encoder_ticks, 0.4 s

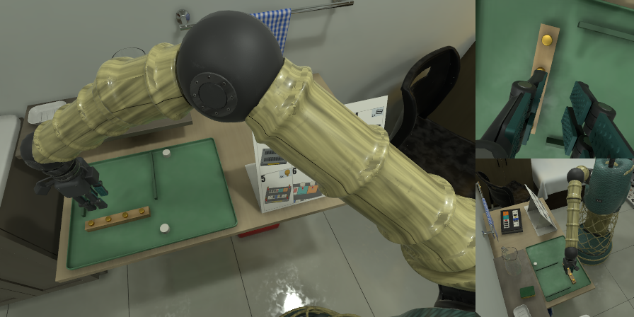R joints 125 -8 16 73 -11 -54 -23, 882 11 121, -2 0 -100, 72 -70 -1, 29. Torso joints 561. Base. Camera 367 64 800, 31 -47 -82, -83 -55 0
3471,1955,2232,2878,1927,1438,1782,29,561,0,0,2048

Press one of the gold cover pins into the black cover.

3409,1904,2238,2775,1933,1413,1803,29,561,0,0,2048
